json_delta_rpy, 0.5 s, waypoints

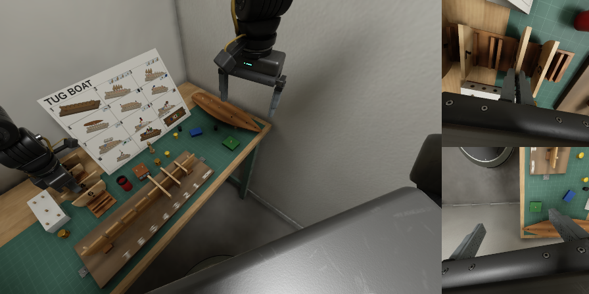R 430 -200 317, 0 -1 -100, 74 67 -1, 110. L 517 324 57, 0 0 -100, -83 -56 0, 5. Base. Camera 121 -25 598, 58 -20 -79, -33 -94 0

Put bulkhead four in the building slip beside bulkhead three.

{"right": {"position": {"x": 0.0, "y": -0.4, "z": 0.0}}, "left": {"position": {"x": -11.9, "y": -23.5, "z": 75.6}, "rotation": {"roll": -0.1, "pitch": -0.3, "yaw": -10.3}, "grip": 0.00}, "base": {"forward": -0.3, "left": 0.0, "turn_left": 0.0}}
